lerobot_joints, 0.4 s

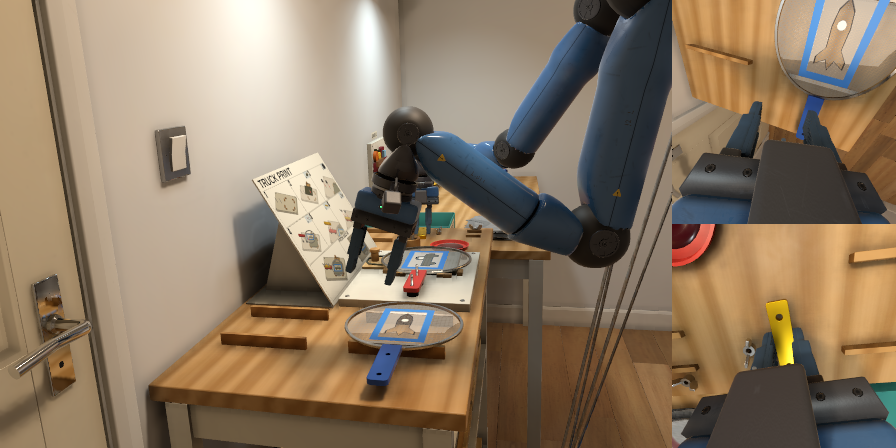R joints 37 30 62 7 -98 -131, 503 -506 15, -1 15 -99, 100 8 0, 23. L joints 10 3 125 0 -111 -100, 470 281 150, 29 5 -96, -96 2 -29, 54. Torso joints 740. Base. Camera 257 1170 443, 28 -93 -23, -96 -27 -6
{"right_j1.pos": 37.4, "right_j2.pos": 30.3, "right_j3.pos": 62.0, "right_j4.pos": 6.6, "right_j5.pos": -97.9, "right_j6.pos": -131.2, "right_grip.pos": 24, "left_j1.pos": 9.6, "left_j2.pos": 3.4, "left_j3.pos": 125.2, "left_j4.pos": 0.0, "left_j5.pos": -111.5, "left_j6.pos": -100.2, "left_grip.pos": 57, "t1.pos": 740.5, "forward.pos": 0.0, "left.pos": 0.0, "turn_left.pos": 0.0}

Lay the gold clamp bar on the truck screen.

{"right_j1.pos": 36.1, "right_j2.pos": 25.9, "right_j3.pos": 73.1, "right_j4.pos": 7.2, "right_j5.pos": -103.3, "right_j6.pos": -129.1, "right_grip.pos": 0, "left_j1.pos": 9.6, "left_j2.pos": 3.4, "left_j3.pos": 125.2, "left_j4.pos": 0.0, "left_j5.pos": -111.4, "left_j6.pos": -100.2, "left_grip.pos": 57, "t1.pos": 740.4, "forward.pos": 0.0, "left.pos": 0.1, "turn_left.pos": 0.0}
